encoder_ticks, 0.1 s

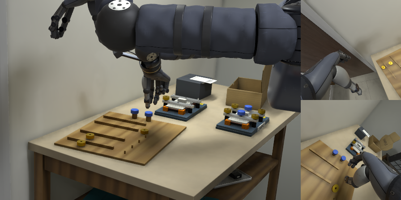R joints 53 45 -65 95 36 -115 130, 519 -348 101, 0 -1 -100, -3 -100 1, 34, tips 15 23 124, 23 71 125, 6 71 125, -10 40 66, -21 39 60. L joints 86 13 -67 86 49 -97 62, 611 -3 358, 0 0 -100, -100 0 0, 96, tips 15 12 123, 21 -106 124, 4 -106 125, -13 -107 122, -28 -104 102. Torso joints 751. Base. Camera 72 1142 578, 28 -92 -29, -95 -30 6
2647,2556,1310,3124,2459,737,3526,34,15,23,124,23,71,125,6,71,125,-10,40,66,-21,39,60,3031,2190,1288,3024,2610,944,2757,96,15,12,123,21,-106,124,4,-106,125,-13,-107,122,-28,-104,102,751,0,0,2048

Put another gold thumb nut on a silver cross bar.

2639,2512,1272,3127,2442,756,3536,33,15,23,124,23,71,125,6,71,125,-10,40,65,-21,39,60,3030,2190,1287,3025,2609,945,2758,96,15,12,123,21,-106,124,4,-106,125,-13,-107,122,-28,-104,102,752,0,0,2048
